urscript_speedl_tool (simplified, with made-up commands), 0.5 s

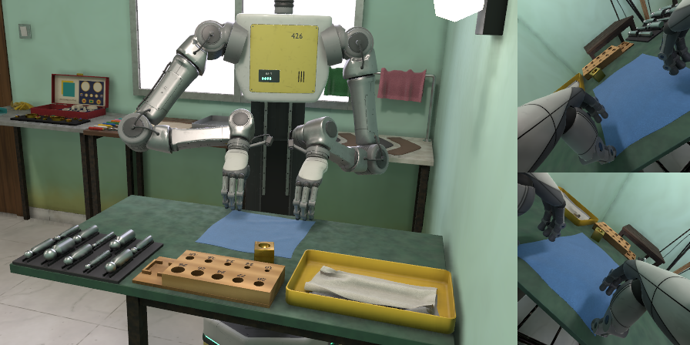R -45 481 1359, 0 100 -3, -16 -3 -99, 53, tips 13 16 134, 25 86 136, 7 86 135, -11 86 132. L 136 481 1294, -1 100 -3, 29 3 96, 53, tips 13 -17 134, 25 -86 136, 7 -86 135, -11 -86 131. Base. Camera 1303, 1 28 96, 100 -2 0

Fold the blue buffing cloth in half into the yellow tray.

right: speedl(in_tool([-0.005, -0.006, 0.034, 0.00, 0.00, 0.00]), a=5)
right: rq_move(125)
right: set_thumb([0.000, 0.000, 0.000])
right: set_index([0.000, 0.000, 0.000])
right: set_middle([0.000, 0.000, 0.000])
right: set_ring([0.000, 0.000, 0.000])
left: speedl(in_tool([0.005, 0.005, 0.034, 0.00, 0.00, 0.00]), a=5)
left: rq_move(125)
left: set_thumb([0.000, 0.000, 0.000])
left: set_index([0.000, 0.000, 0.000])
left: set_middle([0.000, 0.000, 0.000])
left: set_ring([0.000, 0.000, 0.000])
set_base([0.000, 0.000, 0.000])
